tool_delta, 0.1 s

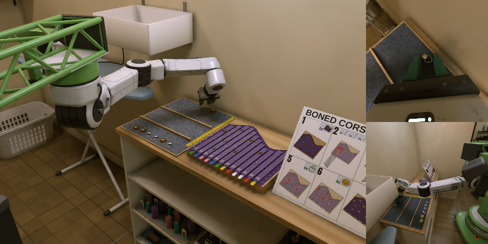R 86 695 1469, -16 73 66, 97 0 24, 34. Base. Camera 752, -1 48 88, 100 3 0

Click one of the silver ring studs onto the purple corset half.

R504498509500500500492 B500500500
